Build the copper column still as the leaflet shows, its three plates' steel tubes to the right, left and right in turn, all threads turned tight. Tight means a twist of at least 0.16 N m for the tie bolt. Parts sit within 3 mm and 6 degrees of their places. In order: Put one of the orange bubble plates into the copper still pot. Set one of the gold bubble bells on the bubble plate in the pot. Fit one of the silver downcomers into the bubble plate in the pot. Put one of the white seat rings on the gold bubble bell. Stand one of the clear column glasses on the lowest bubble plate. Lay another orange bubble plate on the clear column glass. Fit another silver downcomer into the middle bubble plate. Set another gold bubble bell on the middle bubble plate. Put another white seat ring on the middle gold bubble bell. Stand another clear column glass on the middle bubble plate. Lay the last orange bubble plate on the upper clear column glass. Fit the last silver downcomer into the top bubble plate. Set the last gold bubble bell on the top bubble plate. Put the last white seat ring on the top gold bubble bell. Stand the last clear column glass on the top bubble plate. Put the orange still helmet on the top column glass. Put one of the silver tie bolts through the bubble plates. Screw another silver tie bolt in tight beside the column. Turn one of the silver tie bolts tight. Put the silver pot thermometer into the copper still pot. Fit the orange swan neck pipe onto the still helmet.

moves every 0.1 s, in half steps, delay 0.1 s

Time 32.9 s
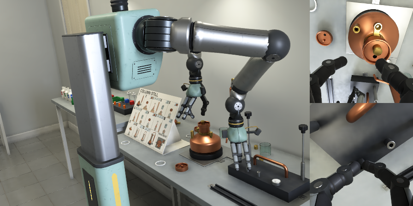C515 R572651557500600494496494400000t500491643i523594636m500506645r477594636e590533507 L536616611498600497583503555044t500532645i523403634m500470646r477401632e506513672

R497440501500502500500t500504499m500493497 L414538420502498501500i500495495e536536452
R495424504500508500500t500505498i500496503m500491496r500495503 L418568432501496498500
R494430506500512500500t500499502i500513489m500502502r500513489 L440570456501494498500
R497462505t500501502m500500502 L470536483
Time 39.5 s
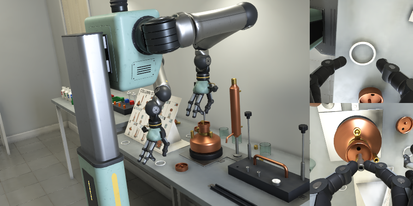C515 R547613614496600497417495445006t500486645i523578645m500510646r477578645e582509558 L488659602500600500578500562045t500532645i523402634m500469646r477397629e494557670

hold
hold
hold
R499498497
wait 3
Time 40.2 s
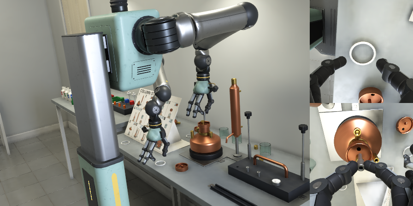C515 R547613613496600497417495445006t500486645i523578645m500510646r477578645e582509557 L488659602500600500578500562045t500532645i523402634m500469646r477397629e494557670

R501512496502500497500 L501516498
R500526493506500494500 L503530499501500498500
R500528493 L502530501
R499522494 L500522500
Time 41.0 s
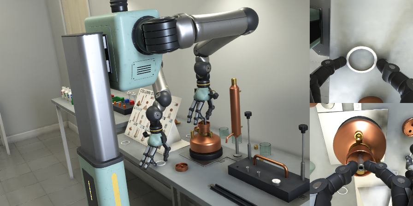C515 R548621613498600500417498444006t500486645i523578645m500510646r477578645e582514557 L488665602501600500578499562045t500533645i523402634m500470646r477397629e492560670

R498514499
R498512499
R498508499
hold
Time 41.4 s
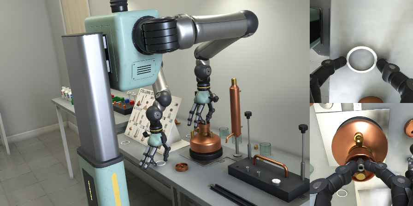C515 R548624613498600500417498445006t500486645i523578645m500510646r477578645e582516558 L488665602500600500578499562045t500533645i523402634m500470646r477397629e492560670

hold
Lm500498501
Rt500508497m500489496 Lt500498500m500501501
Rt500503499m500496499 L498500499500500500500t500495500m500504501
Rt500499500m500501500 Lm500505500
L500500500t500495500m500505500
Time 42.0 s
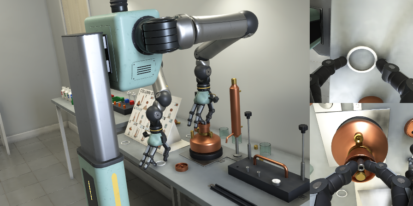C515 R548624613498600500417498445007t500486645i523578645m500511647r477578645e582517558 L488665602500600500578500562043t500531645i523402634m500470647r477397629e492560670

Rt500499500m500500499 Lt500499500m500502500
Rt500499500m500500499 Lt500496499i500496496m500508498r500501501
R498496499t500497500m500502500 Lt500495499i500498498m500509498r500503503
R498482499t500492500i500508496m500508500r500508496 Lt500494499i500499500m500510498r500504504
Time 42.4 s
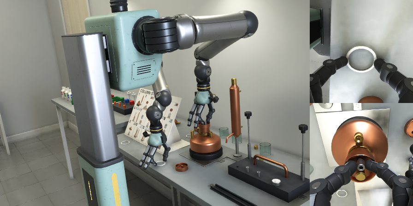C515 R548624613498600500417498445010t500485645i523578645m500512646r477578645e582517558 L488665602500600500578500562039t500529645i523402634m500472647r477398629e492560670

R498468496t500490500i500514493m500511500r500514492 Lt500494498i500501500r500505504
R502458487t500488500i500514492m500512500r500518488 Lt500494498i500501500m500509498r500505504
R505452474t500488500i500513491m500512500r500513491 L498498499t500494499i500505503m500510498r500503503
R509442453500502500500t500488500i500512491m500512500r500511492e516456458 L498486499t500494499i500507504m500510497r500502501
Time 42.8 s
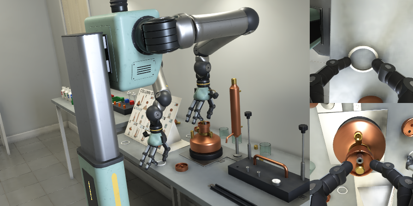C515 R548618612498600500417498445028t500476645i523590639m500522646r477590639e583513556 L488665602500600500578500562031t500525644i523404635m500477646r477405636e492560670

R516432432t500488500m500511500 L501472498i500507504m500511497r500501501
R523426414498504499500t500492500m500508500r500505496 L512458493t500492498i500506504r500504502
R530424407498504499500i500502498e521442399 L524450485t500491497i500504503m500513496r500506504
R541422405500504500500e509424388 L546438480i500505503
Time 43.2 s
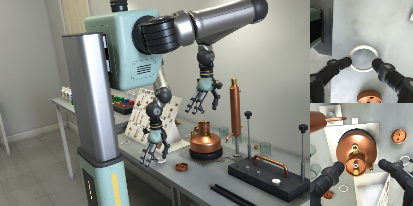C515 R551605599499600500416499446054t500463645i523601630m500535646r477601630e587503542 L489660602501600500578500562030t500525644i523412639m500478646r477408638e493557670

R549424410500506500500i500501499e499428382 L566428476502502501500i500506503r500507504
R565426423498506499500 L580422473500504500500i500507503r500505503e566426469
R580430433498506499500e485456392 L587416473500506500500e570406467
R587430440498506499500e476454405 L588412479500506500500i500504502r500503502e562386467
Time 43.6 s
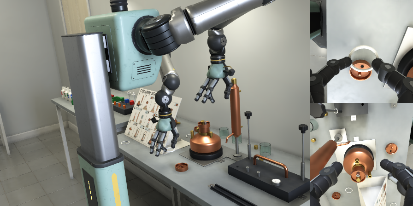C515 R563588579499600501414500449057t500462645i523602629m500537646r477602629e588488516 L503645597501600500579500561030t500525644i523418643m500477646r477415642e505546665

R587430447498506499500e474466419 L584414488500506500500e541392477
R588426450e468462431 L588412508500506500500e518408498
R580430452498504499500e469464449 L583420526500506500500i500501501r500500499e497430515
R571436461e476476463 L579432554e482440531
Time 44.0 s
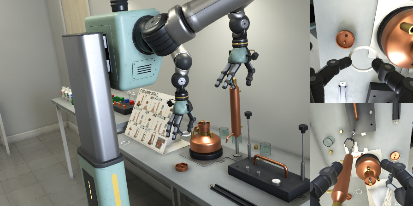C515 R583573566499600501412499453057t500461645i523603629m500537646r477602629e582479496 L523626595500600500582500557030t500525644i523422644m500477646r477418644e514524660

R558450466e481478478 L574450573500504500500
R543464475498502499500e482474491 L564470578r500503501
R529476485e488480500 L547490567
R520500494 L529506547
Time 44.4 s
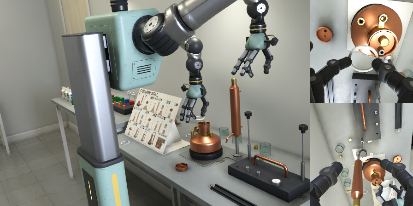C515 R597561559499600500411500454057t500461645i523603629m500537646r477602629e577474489 L540615609500600500584500555030t500525644i523422645m500477646r477419643e510513668

R518524502 L514516526
R526550508 L503512509
R537568512 L501504503499500497500
R548586515500502500500
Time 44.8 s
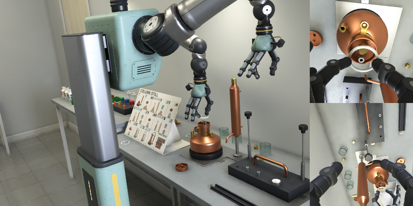C515 R602566558500600500411500454057t500461645i523603629m500537646r477602629e578476491 L544617616500600501584500555030t500525644i523422645m500477646r477421644e508514670

R556598517500504500500
R557606518500506500500e540574545
R553608521e539586547
R546610525501504498500e533588552
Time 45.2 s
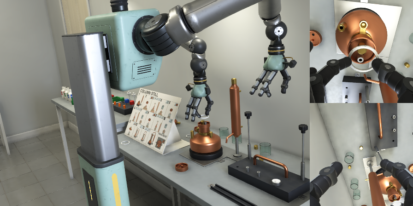C515 R615587562499600499410498457058t500461645i523603629m500537646r477602629e586487500 L544617616501600500584499555030t500525644i523422645m500477646r477421644e508514671

R539612535501506498500e527592561
R524610547500506500500e520588568 L494498501
R509608559500504500500e512580580
R493604569500504500500e505572591
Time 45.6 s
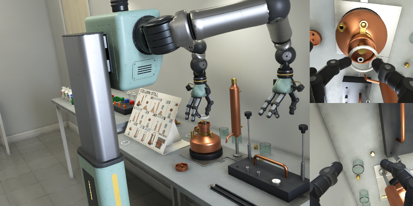C515 R624612569498600499408497460058t500461645i523602629m500537646r477602629e592506513 L544617616501600500584499555030t500525644i523422645m500477646r477421644e507514671

R480596578501506498500
R471586581501504498500
R463578581500504500500
R461566575
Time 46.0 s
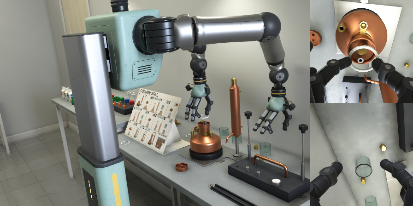C515 R621634585497600498407497463058t500461645i523602629m500537646r477602629e591521532 L544617616501600500584499555030t500525644i523422645m500477646r477421644e507514671

R465552561
R474534543
R481520528
R491508513
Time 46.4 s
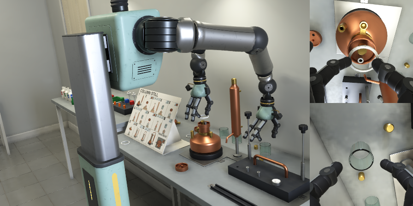C515 R614647599497600498407496464058t500461645i523602629m500537646r477602629e586531546 L544617616501600500584499555030t500525644i523422645m500477646r477421644e507514671

hold
hold
hold
hold
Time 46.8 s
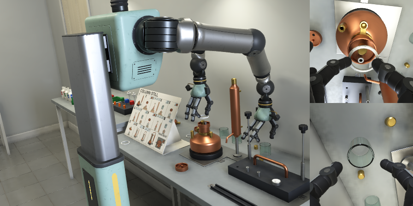C515 R614648601497600498407497464058t500461645i523602629m500537646r477602629e585533548 L544617616501600500584499555030t500525644i523422645m500477646r477421644e507514671

hold
R496496499
hold
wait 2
R498514496 L498512496
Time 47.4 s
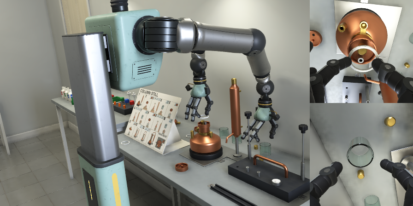C515 R613648601497600498407497464058t500461645i523602629m500537646r477602629e585532548 L544617616501600500584499555030t500525644i523422645m500477646r477421644e507514671

R499532494 L497524493
R498548496502500501500 L496526495
R498550499 L498520499
R496540499 L497518501
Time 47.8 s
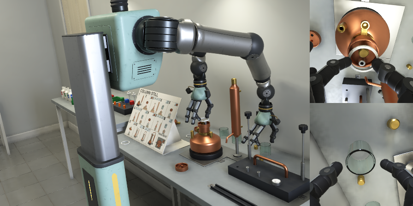C515 R614654600497600499407497464058t500461645i523602629m500537646r477602629e583537550 L544621615501600500584499555030t500525644i523422645m500477646r477421644e508517670

R496526499 L497516501
hold
hold
R499496497
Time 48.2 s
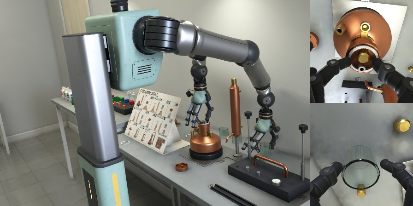C515 R613661600496600499407496464058t500461645i523602629m500537646r477602629e580543552 L544625615501600500584499555030t500525644i523422645m500477646r477421644e508519669

hold
R498498499t500502500m500498500 Lt500492498m500512496
Rt500505500m500495500 Lt500498499i500494497m500505498r500495498
Lt500509500i500484491m500492500r500484491
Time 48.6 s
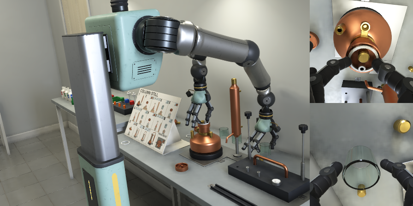C515 R614661600497600499407497464057t500462645i523602629m500537646r477602629e580542552 L544625615501600500584499555030t500525644i523422645m500477646r477421644e508519670

Rt500505500m500495500 Lt500517501i500483490m500482501r500482489
Rt500505500m500495500 Lt500517501i500487491m500481501r500482487
Rt500505500m500495500 Li500489491
Rt500502500m500498500 Li500492494
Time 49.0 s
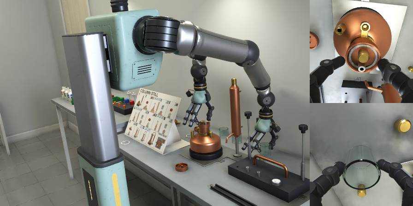C515 R614661600497600499407497464047t500466645i523602629m500531646r477602629e580542552 L544625615501600500584499555055t500537645i523406636m500464647r477404634e508519670

Rt500506498i500497502m500492498r500497502 L497484498i500495497
Rt500510497i500494505m500485496r500494505 L494468498i500497498
Rt500511497i500494505m500483495r500494505 L487462498
R497494498t500511498i500494505m500482496r500494505 L472464496
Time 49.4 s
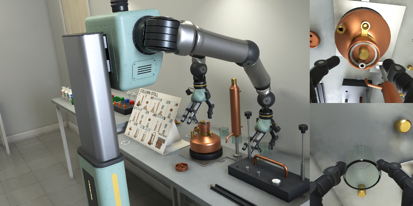C515 R614661600497600499407497464044t500468645i523600631m500530646r477600632e580542552 L544621615501600500584499555066t500543645i523398630m500459646r477398629e508517670

R497480498i500494505r500494505 L443472492
R498460499i500493505m500483496r500493505 L417484488e480492520
R497438498i500493504r500493504 L398508491
R497416498i500493504r500495503 L390532497500502500500
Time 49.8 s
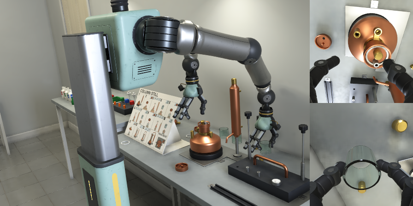C515 R614657600497600499407497464044t500468645i523593637m500530646r477593637e582539550 L533616614501600500584499555066t500543645i523398629m500459646r477398629e505514674

R499394494i500493504r500494504 L396562501499502502500
R502380494i500493504r500493504e523418472 L407580506501504503500
R505374489i500493504r500495503 L414588508501504503500
R504370486 L419588507499504502500e467568517
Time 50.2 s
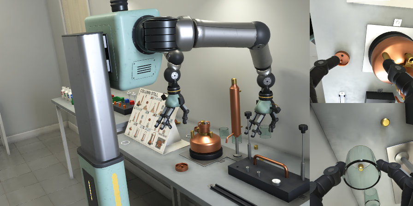C515 R614636599497600500407497464044t500468645i523584642m500530646r477585642e588524542 L511627614500600500584500553066t500543645i523398629m500459646r477398629e500524678

R508372481i500496502r500498501 L430576504499502502500
R511374476 L441562502499502502500
R514378468 L458544501
R517382463498500499500e495432468 L473526501
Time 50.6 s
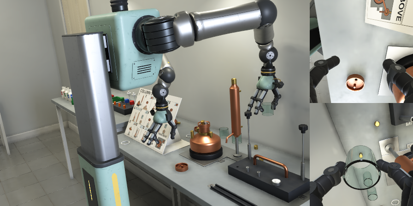C515 R616608595497600500407497464044t500468645i523579645m500530646r477582644e590506533 L496645615499600499586502552066t500543645i523398629m500459646r477398629e493538681

R522388452e488420468 L487512501
R528396439
R533410424e486442452
R533428414e485450447
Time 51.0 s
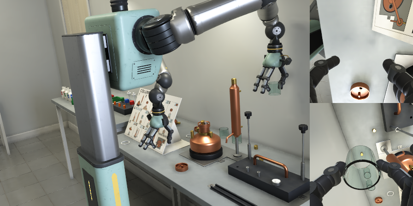C515 R621583585498600499407498464044t500468645i523578645m500530646r477581644e588490523 L492648615499600499586502551066t500543645i523398629m500459646r477398629e491541681

R520452415e488466449
R503470430
R479474455
R455470480
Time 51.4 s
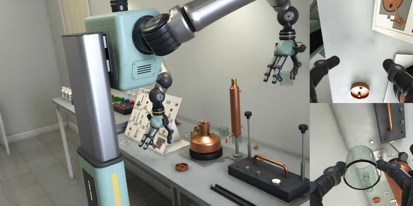C515 R626572568497600499407497464044t500468645i523578645m500530646r477581644e585482509 L492648615499600499586502551066t500543645i523398629m500459646r477398629e491541682

R428462508e483466486
R408458531e480458501
R397460547e482460517
R394466555e480458530
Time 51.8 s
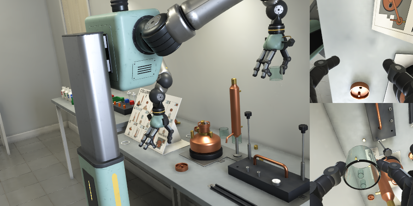C515 R612564568498600499407498464044t500468645i523578645m500530646r477581644e582476503 L492648615499600499586502551066t500543645i523398629m500459646r477398629e491541682

R393472561e484464542
R394482567e490478551
R393494571e495488562
R396506571e499496571
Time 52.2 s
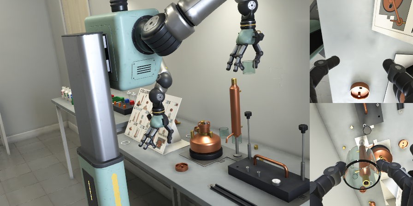C515 R589558582498600499407498464044t500468645i523578645m500530646r477581644e578468511 L492648615499600499586502551066t500543645i523398629m500459646r477398629e491541682

R401522571500500500500e500504581
R406542570e500514588
R413560567
R423574562 L498498499
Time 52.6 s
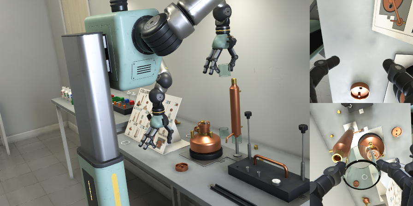C515 R567564598498600498407498465044t500468645i523578645m500530646r477581644e577468528 L492648615499600499586502551066t500543645i523398629m500459646r477398629e491541682

R432586556
R440594551
R449602545
R458604539
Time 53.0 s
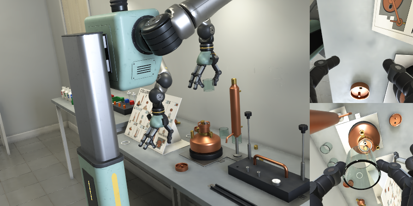C515 R552582611498600498406497465044t500468645i523578645m500530646r477581644e577479549 L492648615499600499586502551066t500543645i523398629m500459646r477398629e491541681

R468596527
R479578517
R490558508
R495538504
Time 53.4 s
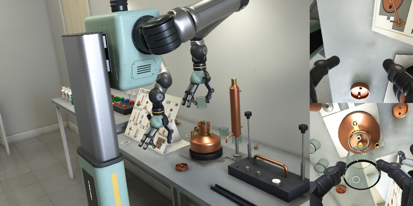C515 R545603618498600498406497465044t500468645i523578645m500530646r477581644e576494562 L492648616499600499586502551066t500543645i523398629m500459646r477398629e491541681

R498516499
hold
hold
R499498497
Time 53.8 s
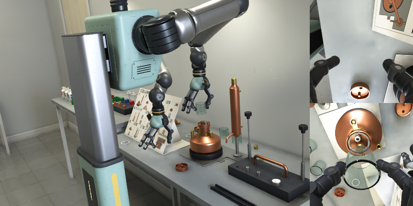C515 R545609619498600499407497465044t500468645i523578645m500530646r477581644e576497564 L492648615499600499586502551066t500543645i523398629m500459646r477398629e491541681

hold
hold
L499500497
R499500497 L501500496
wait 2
R499498497
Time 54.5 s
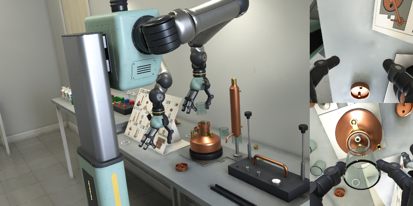C515 R545609619498600499407497465044t500468645i523578645m500530646r477581644e576498564 L492648615499600499586502551066t500543645i523398629m500459646r477398629e491541681

hold
R501504496
R501516491502500501500
R503528488
R505538484502500501500
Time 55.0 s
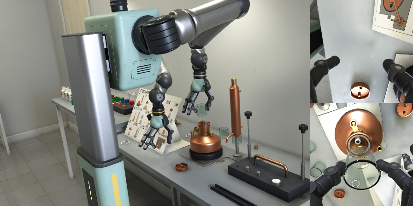C515 R545612618497600499407497465044t500468645i523578645m500530646r477581644e576499564 L492648615499600499586502551066t500543645i523398629m500459646r477398629e491541681

R504538486
R503530492
R499522497
R498516499
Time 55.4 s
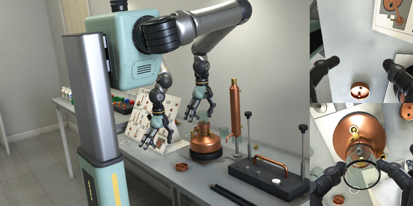C515 R546619616497600499407497465044t500468645i523578645m500530646r477581644e578504563 L492648615499600499586502551066t500543645i523398629m500459646r477398629e491541681

R498508499
L499498497
R498500496
hold
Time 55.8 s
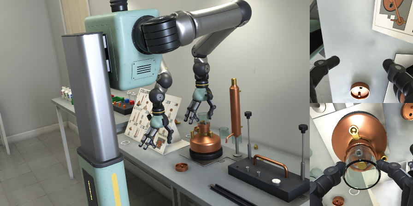C515 R546621616497600500407497464044t500468645i523578645m500530646r477581644e578506564 L492648615499600499586502551066t500543645i523398629m500459646r477398629e491541681

hold
Rt500506499m500491498
Rt500501500m500499500
Rt500499500m500501500
hold
Rt500499500m500501500
R498496499t500499500
R498482499t500495500i500502499m500505500r500501499
R498468499t500494500i500513493m500505500r500511493
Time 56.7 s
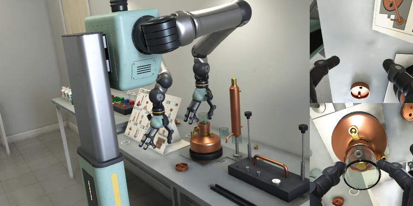C515 R546621616497600499407497465048t500466645i523578645m500532646r477581644e578506564 L492648615499600499586502551066t500543645i523398629m500459646r477398629e491541681

R499456497t500496500i500515491r500514492e501468491
R501450496i500514492r500513491e500462488
R503458488i500512491r500512491e504470483
R506474473i500510492e509480475
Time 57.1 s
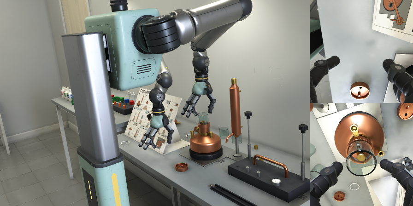C515 R546613616497600500407497465057t500462645i523592638m500536646r477593637e578500562 L492648615499600499586502551066t500543645i523398629m500459646r477398629e491541681

R512488448500502500500i500507494r500506495
R519498424500506500500 L502498497
R526508402500516500500i500502498r500502498 L512498486
R529516387499528502500 L524498475
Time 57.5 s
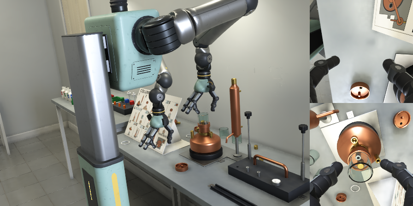C515 R549609606497600500406497466057t500462645i523601630m500537646r477601630e582497552 L492648615499600499586502551066t500543645i523398629m500459646r477398629e491541681

R529524383499534502500e536514394 L536498456
R526530383499536502500e529524390 L548502441
R525540385499540502500e527556372 L554512421
R525548392499540502500e516580367 L554520411
